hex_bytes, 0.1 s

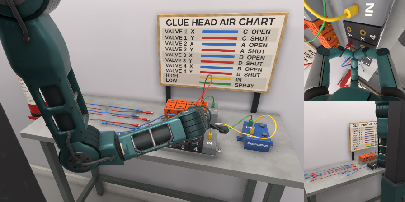R 99 458 601, -14 77 62, -76 32 -56, 8, tips 0 -13 136, 7 4 133, -13 7 137. Base. Camera 534, -3 48 87, 100 5 0

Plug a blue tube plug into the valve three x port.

806813821800800800FFF800800800800800800800800800800800800
